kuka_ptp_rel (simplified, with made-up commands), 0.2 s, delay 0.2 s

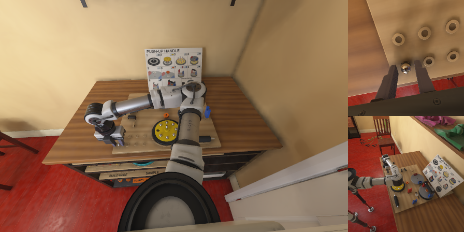R joints 22 95 -94 123 -87 84 -79, 554 257 34, 0 0 -100, -1 -100 0, 30. Torso joints 603. Base. Head -4 49. Camera 249 -5 572, 66 -5 -75, -7 -100 0

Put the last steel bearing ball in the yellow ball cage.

PTP_REL {A1 -0.04, A2 0.11, A3 0.17, A4 0.00, A5 0.17, A6 0.09, A7 0.04}
GRIP(0.5)
